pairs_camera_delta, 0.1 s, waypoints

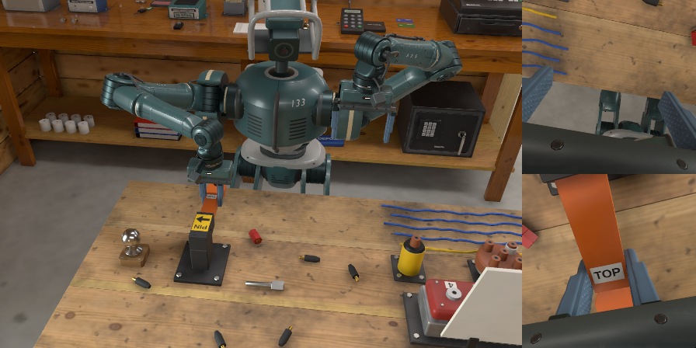R -130 71 1296, -1 81 58, -99 -8 9, 32. L 233 -93 1137, -1 82 58, -99 -9 12, 110. Base. Camera 908, 1 -82 -58

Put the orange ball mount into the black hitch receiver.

R: position x=-3 y=+12 z=-25 rotation rx=-0.3 ry=+0.8 rz=-0.3 grip=-9 | L: position x=+0 y=+0 z=+0 | base forward=+0 left=+0 turn_left=+0.0
